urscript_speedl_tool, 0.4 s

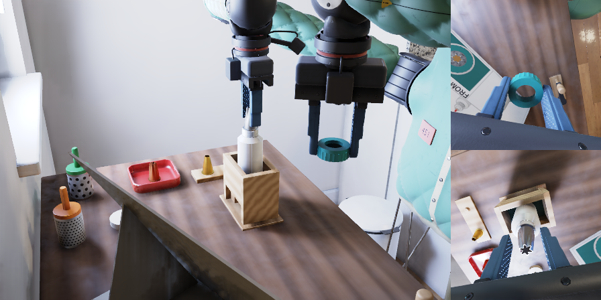R 42 326 840, 0 100 0, 27 0 -96, 40. L 145 277 591, 0 100 0, 98 0 -21, 43. Camera 538, -1 43 90, 100 2 0

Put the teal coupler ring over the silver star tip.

speedl(in_tool([0.000, -0.018, -0.076, 0.00, 0.00, 0.00]), a=5) # right
rq_move(162) # right
speedl(in_tool([0.000, -0.001, 0.001, 0.00, 0.00, 0.00]), a=5) # left
rq_move(177) # left
